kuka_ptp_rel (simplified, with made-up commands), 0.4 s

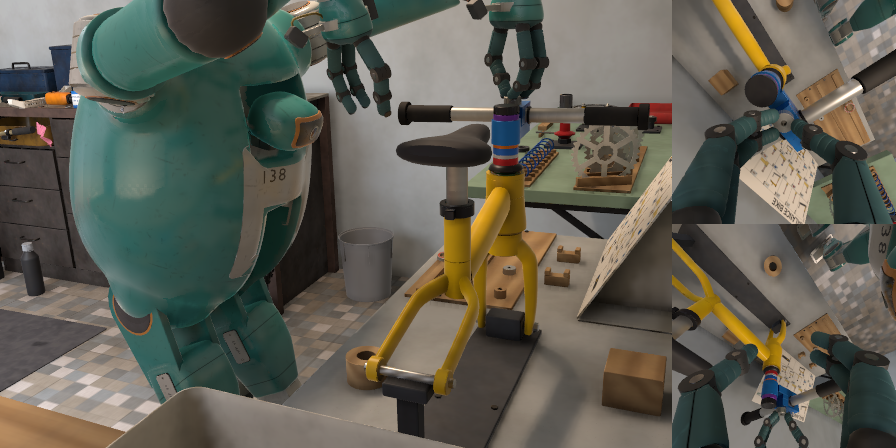R joints 102 54 -47 132 103 -95 -41, 318 -49 391, 16 22 -96, -81 59 0, 58, tips 0 -38 145, 12 37 147, -12 37 147. L joints 110 57 -68 95 -73 100 -150, 468 127 388, -1 -1 -100, -82 58 0, 12, tips 0 16 145, 12 -13 146, -12 -12 145. Torso joints 462. Base. Camera 743 -920 522, -47 83 -30, 88 47 -6

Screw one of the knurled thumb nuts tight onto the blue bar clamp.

R: PTP_REL {A1 -0.01, A2 0.03, A3 0.02, A4 0.10, A5 0.03, A6 0.03, A7 0.07}
R: GRIP(57.6)
L: PTP_REL {A1 -0.10, A2 -0.02, A3 0.16, A4 0.09, A5 -0.08, A6 0.09, A7 -1.51}
L: GRIP(22.3)
L: SET_thumb({thumb_x 0.0, thumb_y 5.0, thumb_z 0.1})
L: SET_index({index_x 0.0, index_y -4.1, index_z 0.0})
L: SET_middle({middle_x 0.0, middle_y -2.7, middle_z 0.0})
